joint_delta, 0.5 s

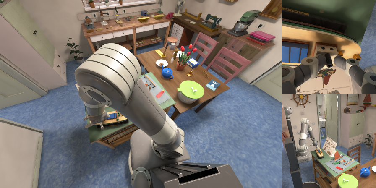R joints -60 25 -3 130 -46 7 -1, 348 410 133, 27 25 -93, -22 96 20, 13, tips 0 -17 174, 30 107 171, 0 19 178, -30 105 172. Torso joints 831. Camera 10 142 870, 56 -12 -82, -20 -98 0

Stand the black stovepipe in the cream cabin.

R501502500499500499500516t500486504i500512490m500502500r500519486
